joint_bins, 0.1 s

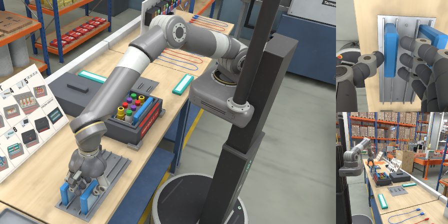R joints -67 60 22 67 -44 66 63, 203 683 105, 5 1 -100, 97 22 5, 26, tips 0 -26 176, 30 21 178, 0 24 178, -30 23 178. Torso joints 904. Base. Camera -308 1118 965, 39 -69 -61, -81 -57 12

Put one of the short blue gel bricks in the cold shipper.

128 128 128 128 128 128 128 28 128 129 128 128 126 128 128 127 128 128 126 128 128 128 128 128
